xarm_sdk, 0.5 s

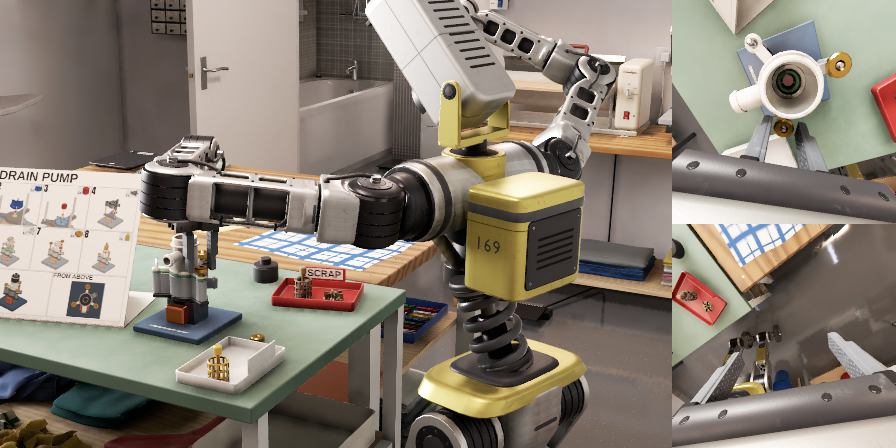R 370 -350 359, 0 0 -100, 0 -100 0, 110. L 469 241 138, 4 0 -100, -21 -98 -1, 31. Base. Camera -959 1225 704, 71 -65 -27, -68 -73 0
right.set_servo_cartesian([369.7, -349.7, 359.0, -180.0, 0.0, -0.1])
right.set_gripper_position(850)
left.set_servo_cartesian([468.6, 241.2, 138.4, -179.7, -2.4, -11.9])
left.set_gripper_position(239)
base.move(0.0, 0.0, 0.0)

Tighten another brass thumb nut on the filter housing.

right.set_servo_cartesian([369.6, -349.6, 359.4, -180.0, 0.0, -0.1])
left.set_servo_cartesian([468.6, 241.9, 134.7, -180.9, -2.3, 18.0])
base.move(0.0, -0.1, 0.0)
